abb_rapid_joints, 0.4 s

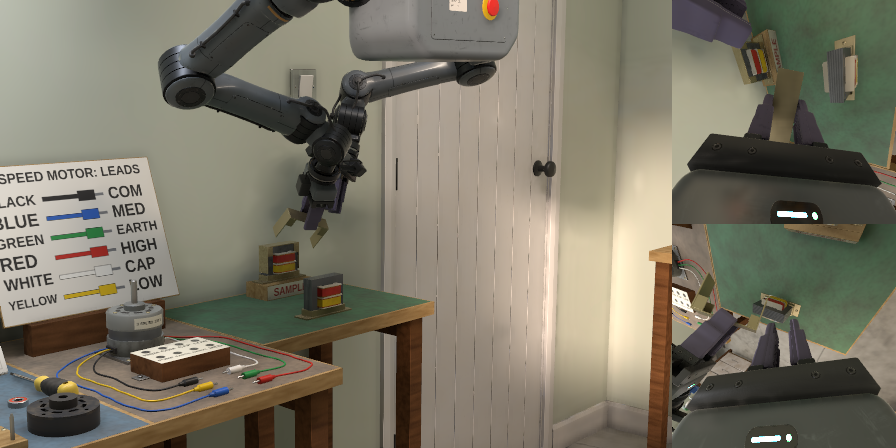R joints 53 46 -79 102 -65 -10 -66, 396 -148 224, -8 36 -93, 35 -87 -36, 18. L joints 58 18 -108 108 -36 -68 -148, 367 -42 210, 55 -22 -81, -71 38 -59, 31. Torso joints 658. Base. Camera -1145 1439 507, 69 -71 -14, -72 -69 0
T_ROB_R: MoveAbsJ [53.1,46.2,-78.7,101.5,-65.4,-9.8,-65.5], vmax, fine, tool0;
T_ROB_R: g_MoveTo 18.4;
T_ROB_L: MoveAbsJ [57.6,17.6,-107.9,107.9,-36.2,-68.0,-148.1], vmax, fine, tool0;
T_ROB_L: g_MoveTo 30.9;
Set_torso [657.7];
Set_base [0.0,0.0,0.0];

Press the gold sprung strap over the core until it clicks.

T_ROB_R: MoveAbsJ [49.2,57.1,-81.8,107.8,-56.1,-14.9,-87.9], vmax, fine, tool0;
T_ROB_L: MoveAbsJ [46.5,19.3,-89.8,104.3,-53.1,-58.9,-139.8], vmax, fine, tool0;
T_ROB_L: g_MoveTo 0.4;
Set_torso [658.6];
Set_base [0.0,-0.1,0.0];
